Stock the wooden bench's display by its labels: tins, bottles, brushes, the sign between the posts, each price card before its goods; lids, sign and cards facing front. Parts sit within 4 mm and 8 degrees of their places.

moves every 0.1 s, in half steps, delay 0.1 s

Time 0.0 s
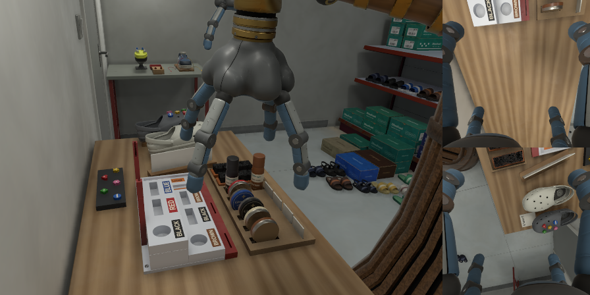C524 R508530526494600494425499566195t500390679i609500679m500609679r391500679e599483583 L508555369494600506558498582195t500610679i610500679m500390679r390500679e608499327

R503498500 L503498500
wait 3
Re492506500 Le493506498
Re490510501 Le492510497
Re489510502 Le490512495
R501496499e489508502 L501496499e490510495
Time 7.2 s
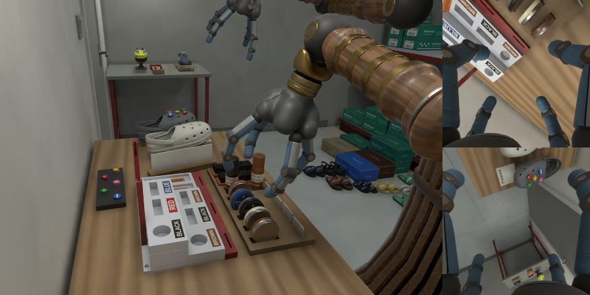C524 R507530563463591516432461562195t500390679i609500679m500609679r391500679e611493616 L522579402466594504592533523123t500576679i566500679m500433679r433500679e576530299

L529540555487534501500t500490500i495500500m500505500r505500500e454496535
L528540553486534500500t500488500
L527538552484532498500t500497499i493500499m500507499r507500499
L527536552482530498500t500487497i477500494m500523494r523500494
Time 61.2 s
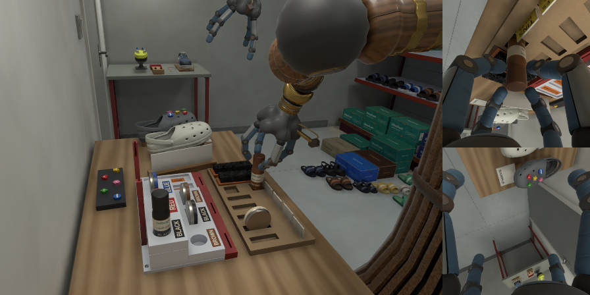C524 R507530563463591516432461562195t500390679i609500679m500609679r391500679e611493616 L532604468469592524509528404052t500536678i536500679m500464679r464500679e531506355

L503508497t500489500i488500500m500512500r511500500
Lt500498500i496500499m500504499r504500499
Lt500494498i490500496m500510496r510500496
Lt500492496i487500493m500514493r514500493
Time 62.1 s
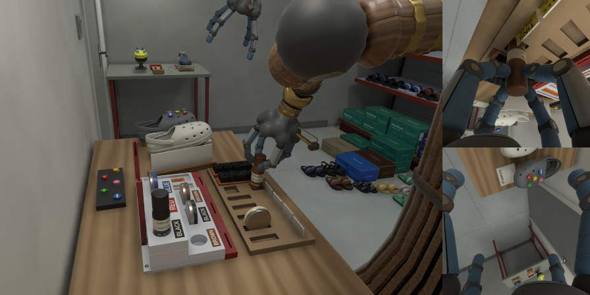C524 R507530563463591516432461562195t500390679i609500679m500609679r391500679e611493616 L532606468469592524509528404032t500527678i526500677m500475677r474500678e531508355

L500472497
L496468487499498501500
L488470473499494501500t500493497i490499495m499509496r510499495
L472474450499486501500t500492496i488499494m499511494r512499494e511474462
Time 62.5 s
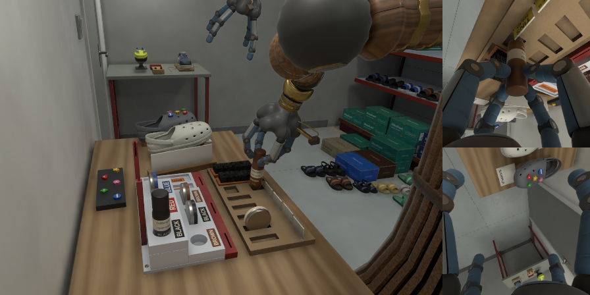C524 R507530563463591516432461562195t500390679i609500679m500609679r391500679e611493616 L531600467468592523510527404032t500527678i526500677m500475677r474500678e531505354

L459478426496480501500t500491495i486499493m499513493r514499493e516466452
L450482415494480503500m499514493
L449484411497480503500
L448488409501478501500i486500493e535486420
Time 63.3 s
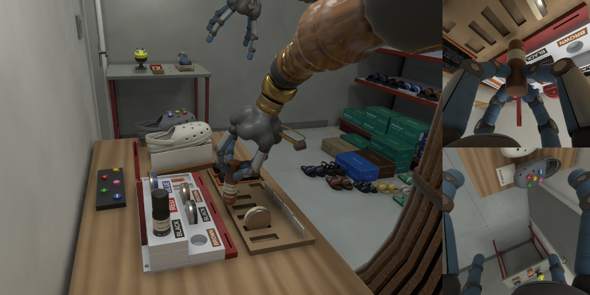C524 R507529563463591516432461562195t500390679i609500679m500609679r391500679e611493616 L508594430463592514538529412032t500527677i526500677m500475677r475500677e545495325

L446492411503480494500e541488448
L445494412499480496500e532486461
L450500415496480496500e522488477
L459500426494482497500e512488489
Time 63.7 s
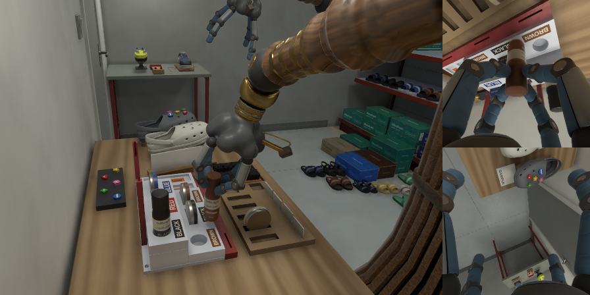C524 R508530563463591516432461562195t500390679i609500679m500609679r391500679e611493616 L496593411464593509552528419032t500527677i526500677m500475677r475500677e554492312

L469506444494484500500e507496490
L483514467e500510500
L495516486499496501500e497514503
L502508496e497510503
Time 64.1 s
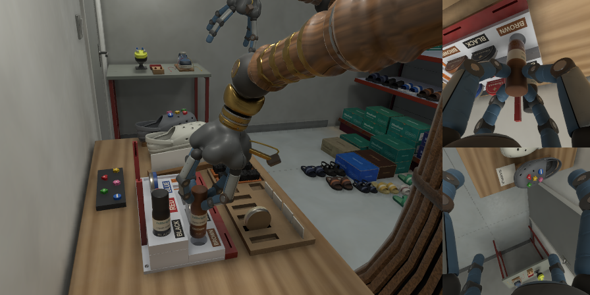C524 R508530563463591516432461562195t500390679i609500679m500609679r391500679e611493616 L490595400465594503559525423032t500527677i526500677m500475677r475500677e557491310

Le497502503
L503498500
hold
L501500499
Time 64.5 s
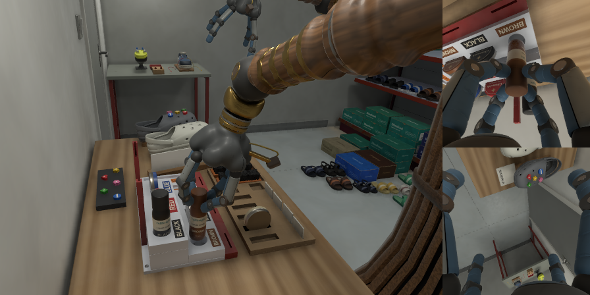C524 R508530563463591516432461562195t500390679i609500679m500609679r391500679e611493616 L490596400464593503560525424032t500527677i526500677m500475677r475500677e557492310

L500504497502500496500
L502510496500500492500
L502516496500500494500
L501520499
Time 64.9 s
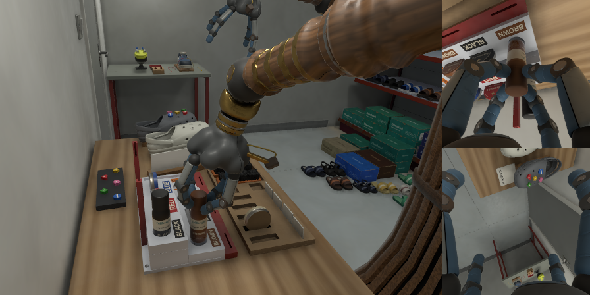C524 R507530563463591516432461562195t500390679i609500679m500609679r391500679e611493616 L490598400468595503560523424032t500527677i526500677m500475677r475500677e556492310

L503520497
L503518497i485500493m500513494
L501514499
L501510499
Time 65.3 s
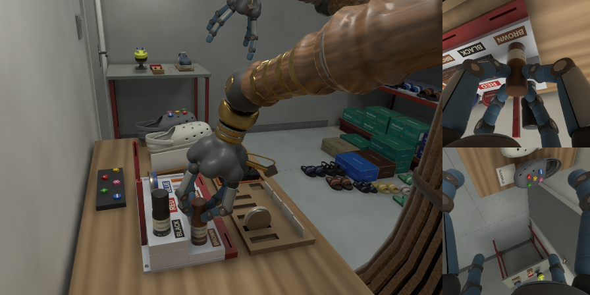C524 R508530563463591516432461562195t500390679i609500679m500609679r391500679e611493616 L490603400468595503561523424032t500527677i526500677m500475677r475500677e556496311

L501506499
hold
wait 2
L503500497t500495498i492500496m500507497r507500497
L503502497t500499500i499500500m500501500r501500500
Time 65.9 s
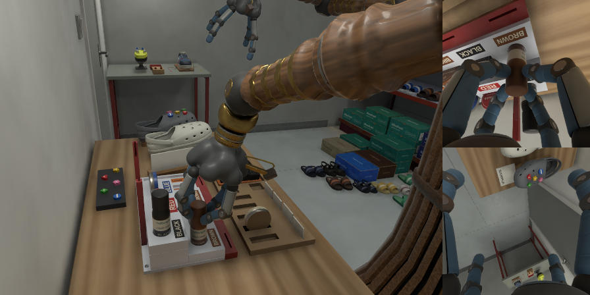C524 R507530563463591516432461562195t500390679i609500679m500609679r391500679e611493616 L490604400468595503561523424032t500527677i526500677m500475677r475500677e556497311

Lt500501500i501500500m500499500r499500500
Lt500502500i502500500m500498500r498500500
Lt500502499i502500499m500498499r498500499
L501498499t500503500i503500500m500497500r497500500
L501486499t500506500i507500500m500493500r493500500e499484501
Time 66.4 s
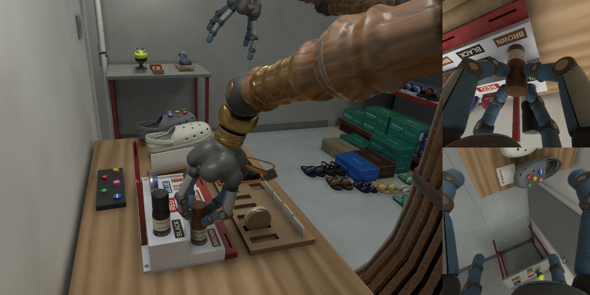C524 R507530563463591516432461562195t500390679i609500679m500609679r391500679e611493616 L490605400468595503561523424037t500529678i528500677m500473677r472500677e556498311

L503470500t500506501i507500501m500493501r493500501
L504452502501500499500m500494501r494500501
L504440504501498499500t500503501i504500501m500495501r495500501
L511448520503496497500t500507501i508500501m500492501r492500501
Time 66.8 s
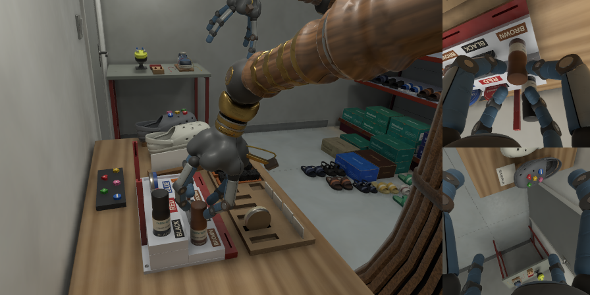C524 R507530563463591516432461562195t500390679i609500679m500609679r391500679e611493616 L490597400469595504561523424050t500535678i535500678m500466678r465500678e556493310

L518464540506496497500e484486521
L529484563510494499500t500505500e479502522
L538500582514492503500m500497500
L544512591515494508500
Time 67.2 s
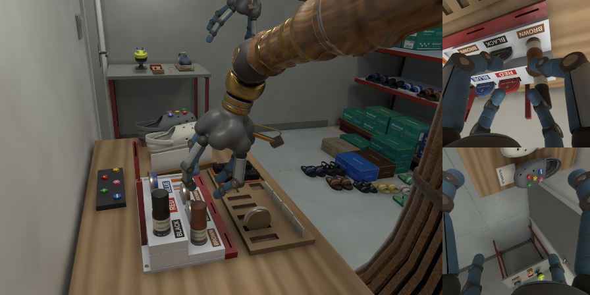C524 R507530563463591516432461562195t500390679i609500679m500609679r391500679e611493616 L495590411469595508564527428064t500542679i542500679m500459679r458500679e554490313

L542518589514494509500e472554534
L542524589512492507500e466552546
L542528589510490505500
L540530589506492500500
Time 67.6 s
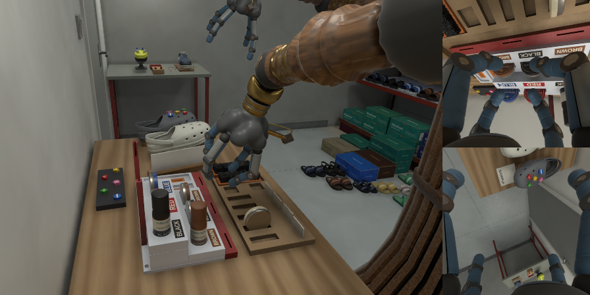C524 R508529563463591516432461562195t500390679i609500679m500609679r391500679e611493616 L504595432463592515567537435065t500542679i543500679m500457679r458500679e547501321

L540530589504492499500e458550581
L540530589502490496500e457542589
L540532586499490490500e462542594
L537530583496492481500e466534598
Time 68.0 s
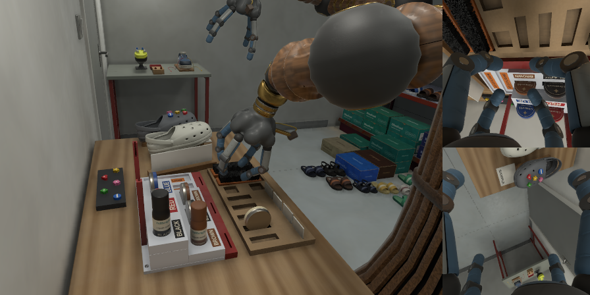C524 R507530563463591516432461562195t500390679i609500679m500609679r391500679e611493616 L512602452465593514572536441065t500542679i543500679m500457679r458500679e538512338

R503498497 L534530580491492473500e468528604
L529526575490492469500e474522604
L527526570490494469500
L526528563490494471500
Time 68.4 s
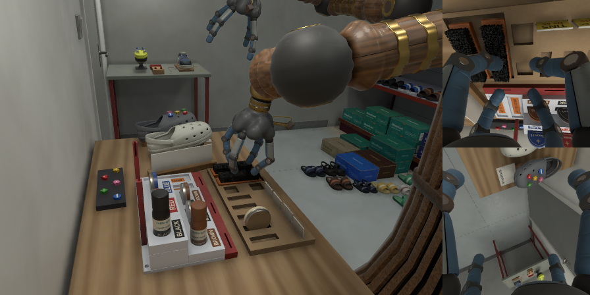C524 R507530563463591516432461562195t500390679i609500679m500609679r391500679e611493616 L519609470484599505582516444065t500542679i543500679m500457679r458500679e531518361

L525528556494494476500
L518524540498494486500
L511518520499496493500
L507510507
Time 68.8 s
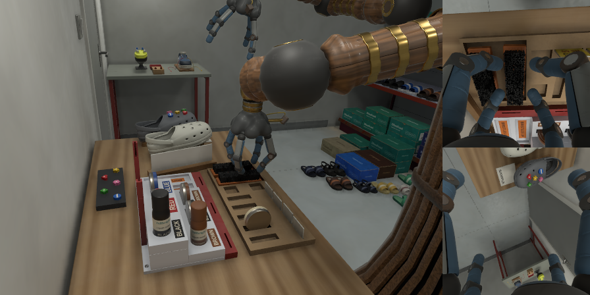C524 R507530563463591516432461562195t500390679i609500679m500609679r391500679e611493616 L524616481500600500585500448065t500542679i543500679m500457679r458500679e530524377

hold
hold
hold
hold
L499508496
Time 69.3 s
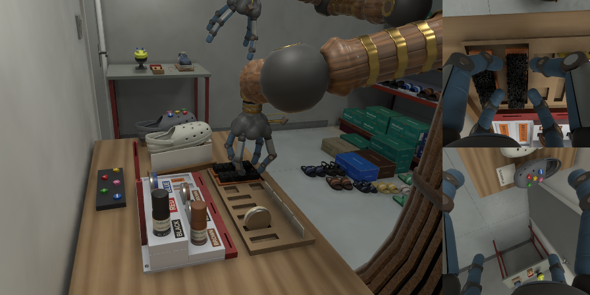C524 R508530563463591516432461562195t500390679i609500679m500609679r391500679e611493616 L525617481500600500585500448065t500542679i543500679m500457679r458500679e530526379

L497518494e501504507
L499528496
L501530499500500500500t500497500i497500500m500503500r503500500
L503522500t500495500i495500500m500505500r506500500
